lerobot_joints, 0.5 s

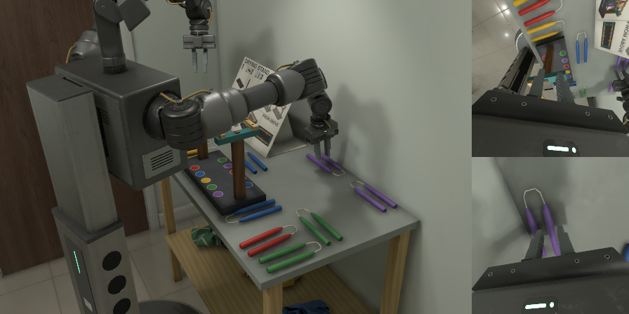R joints 96 14 -125 61 -60 15 68, 676 -234 63, 12 -3 -99, -95 29 -12, 28. L joints 130 26 -117 97 -71 51 22, 486 183 339, -23 -19 -95, 66 -75 0, 23. Torso joints 720. Base. Camera -570 -1146 904, 59 65 -48, 72 -69 -4
{"right_j1.pos": 96.4, "right_j2.pos": 13.9, "right_j3.pos": -124.8, "right_j4.pos": 60.7, "right_j5.pos": -60.2, "right_j6.pos": 14.8, "right_j7.pos": 67.8, "right_grip.pos": 25, "left_j1.pos": 130.4, "left_j2.pos": 25.9, "left_j3.pos": -117.5, "left_j4.pos": 96.8, "left_j5.pos": -70.7, "left_j6.pos": 51.0, "left_j7.pos": 22.1, "left_grip.pos": 21, "t1.pos": 719.5, "forward.pos": 0.0, "left.pos": 0.0, "turn_left.pos": 0.0}

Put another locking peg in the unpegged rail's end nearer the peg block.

{"right_j1.pos": 96.5, "right_j2.pos": 14.0, "right_j3.pos": -124.8, "right_j4.pos": 60.7, "right_j5.pos": -60.2, "right_j6.pos": 14.8, "right_j7.pos": 67.8, "right_grip.pos": 25, "left_j1.pos": 126.2, "left_j2.pos": 45.6, "left_j3.pos": -122.9, "left_j4.pos": 102.8, "left_j5.pos": -69.1, "left_j6.pos": 37.5, "left_j7.pos": 33.4, "left_grip.pos": 21, "t1.pos": 719.2, "forward.pos": 0.0, "left.pos": 0.0, "turn_left.pos": 0.0}
